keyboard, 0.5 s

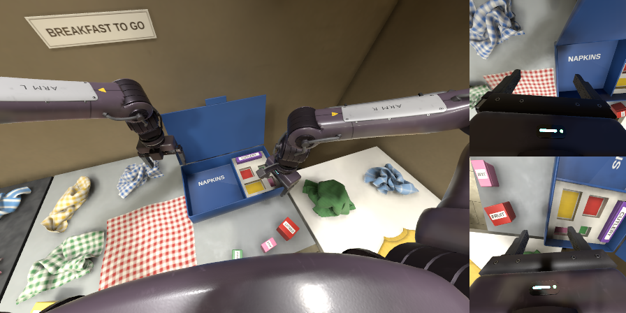R 150 525 279, -2 100 3, -53 -4 85, 80. L -254 487 346, 0 100 0, 99 0 14, 110. Base. Head -8 52. Camera 670, 0 79 61, 100 0 0

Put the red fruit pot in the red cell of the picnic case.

R> d39 f12 s90 k1 q7 l1
